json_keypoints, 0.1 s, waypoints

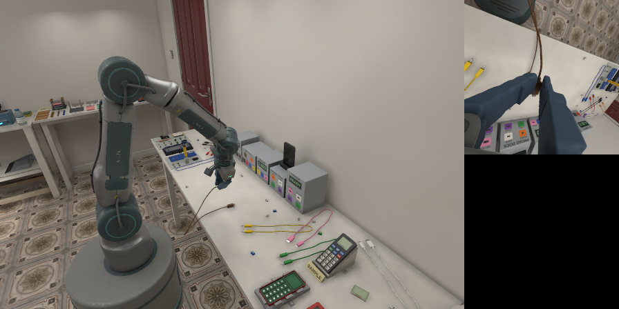R 420 87 167, 1 40 -92, 4 92 40, 10. Base. Camera 49 -740 776, 41 78 -47, 87 -49 -5
{"arm": {"points": [418.4, 39.9, 276.8, 419.1, 73.5, 160.7, 420.4, 101.0, 172.5]}, "base": [0.0, 0.0, 0.000]}

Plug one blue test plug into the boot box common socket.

{"arm": {"points": [473.3, 1.0, 194.4, 480.2, 40.7, 80.6, 481.4, 65.5, 92.6]}, "base": [0.0, 0.1, 0.000]}
